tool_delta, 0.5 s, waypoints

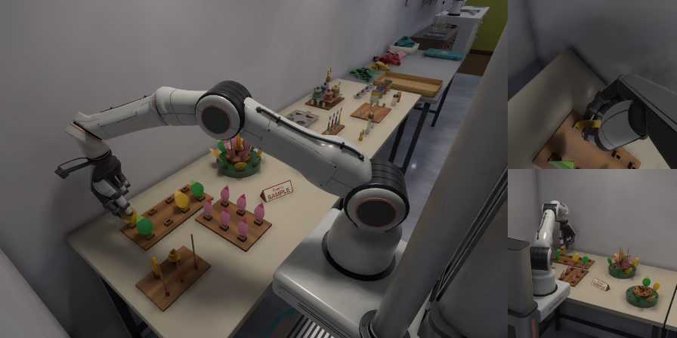R -419 632 673, 49 85 -18, -70 51 50, 9, tips 21 52 177, 34 83 178, 9 81 178, -14 57 93, -31 55 85. Base. Camera 698, 0 57 82, 100 1 0

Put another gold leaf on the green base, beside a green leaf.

R500500499500501501491t500502500i500492500m500493500r500501500l500500500 B500500500
